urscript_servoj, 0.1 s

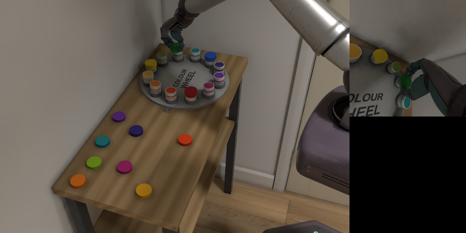R joints 11 63 -11 65 -2 15 -6, 730 -230 85, -5 -25 -97, 98 -17 0, 35, tips 15 21 124, 24 71 125, 7 70 125, -10 42 56, -22 42 51. Torso joints 703. Base. Camera 11 785 848, 44 -60 -66, -83 -56 -4
servoj([0.1944, 1.0927, -0.1888, 1.1311, -0.0408, 0.2577, -0.1003])
rq_move(163)
set_thumb([0.015, 0.021, 0.124])
set_index([0.024, 0.071, 0.125])
set_middle([0.007, 0.070, 0.125])
set_ring([-0.010, 0.042, 0.056])
set_little([-0.022, 0.042, 0.051])
set_torso([0.703])
set_base([0.000, 0.000, 0.0000])

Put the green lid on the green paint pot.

servoj([0.2200, 1.1398, -0.1847, 1.0661, -0.0468, 0.2654, -0.1149])
rq_move(202)
set_thumb([0.016, 0.038, 0.120])
set_index([0.023, 0.063, 0.123])
set_middle([0.006, 0.061, 0.122])
set_little([-0.021, 0.041, 0.052])
